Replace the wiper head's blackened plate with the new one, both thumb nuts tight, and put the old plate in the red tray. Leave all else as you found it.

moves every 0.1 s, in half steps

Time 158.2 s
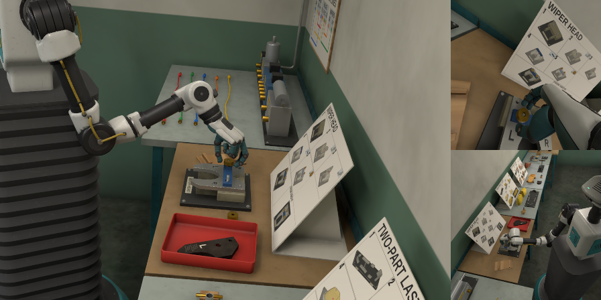C525 R520668597500600500599500486037t515520625i523573626m506573626r490541561l478540556e425648582

R499498501501388499500i500499500
R499496501500390500500r500500502l500500502
R497496503501392501500r500500502
R497496503501392501500r500500502
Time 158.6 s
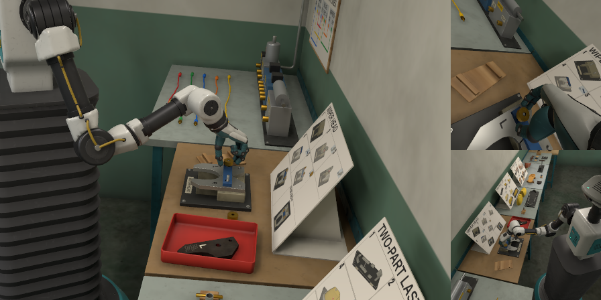C525 R520668597500600499581501559037t515520625i523573626m506573626r490541564l478540558e429645559

R499496501501388501500r500500502l501500501
R499496501501388501500
R500496500503386503500t500508500i500492500m500492500l501499501
R500496500503382503500t500503499i500498499m500498499
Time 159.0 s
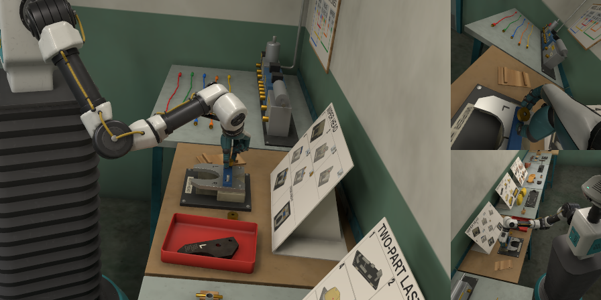C525 R520668597501600499514501599030t515524625i523569626m506569626r490541566l479539560e443636550

R500494503501392501500t501510498i500494498m500495498r500500499l500500499
R498494504501432501500t500504500i500494500m500495500r500500501l500499500
R497494503501480501500t500502501i500497501m500497501l500500501
R496496498500544503500t499497501i500503501m500497501l500500501
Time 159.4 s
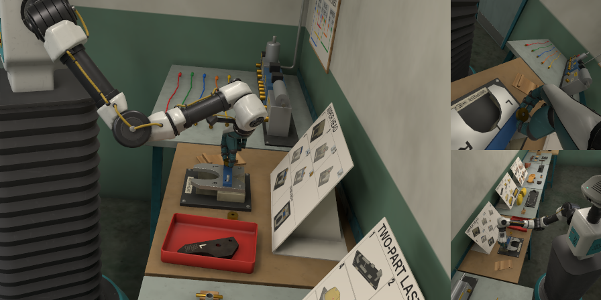C525 R520668598501600500479500598024t515526625i524565626m506565625r490540566l479539560e453631558

R494498497499592501500t500503499i500498499
R494498500500614500500t501511497i499493498m500496498r500500498l500500498
R496498501501618499500t502518495i499489497m500492496r500500497l501500497
R499498501501614499500t502519494i499489497m500489495
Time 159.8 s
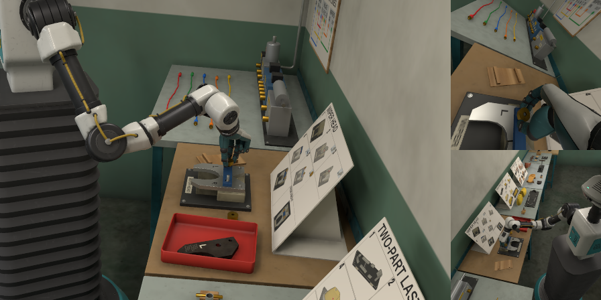C525 R520668597500600500553500585021t515528624i524564625m506566625r490540564l479539558e439638549

R500496503500610500500r500500497l501501497
R500496503500612500500t502518495r500500497
R499496501499610499500m499489496l500500498
R500496500499612499500r500500497l500500498
